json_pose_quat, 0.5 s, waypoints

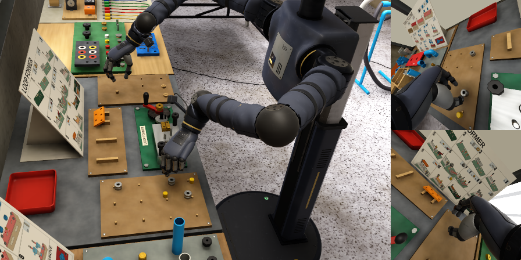R 622 -236 112, 0 0 -100, 99 16 0, 32, tips 15 24 124, 24 70 125, 7 71 125, -10 40 66, -21 39 60. L 500 227 58, 0 0 -100, -78 -63 0, 17, tips 16 -25 125, 15 -69 125, 6 -44 74, -10 -41 66, -21 -39 60. Base. Camera 685 1108 890, -21 -77 -60, -97 21 8
{"right": {"position": [0.622, -0.236, 0.112], "rotation": [0.000, 0.647, 0.763, -0.001], "gripper": 0.032, "thumb": [0.015, 0.024, 0.124], "index": [0.024, 0.070, 0.125], "middle": [0.007, 0.071, 0.125], "ring": [-0.010, 0.040, 0.066], "little": [-0.021, 0.039, 0.060]}, "left": {"position": [0.500, 0.227, 0.058], "rotation": [0.001, 0.903, -0.431, -0.001], "gripper": 0.017, "thumb": [0.016, -0.025, 0.125], "index": [0.015, -0.069, 0.125], "middle": [0.006, -0.044, 0.074], "ring": [-0.010, -0.041, 0.066], "little": [-0.021, -0.039, 0.060]}, "base": [0.000, 0.000, 0.000]}

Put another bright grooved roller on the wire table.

{"right": {"position": [0.622, -0.237, 0.112], "index": [0.025, 0.071, 0.125], "middle": [0.007, 0.072, 0.126], "little": [-0.021, 0.039, 0.059]}, "left": {"position": [0.500, 0.229, 0.045], "rotation": [0.001, 0.903, -0.430, 0.001], "gripper": 0.016, "thumb": [0.016, -0.024, 0.125]}, "base": [0.000, 0.000, -0.001]}
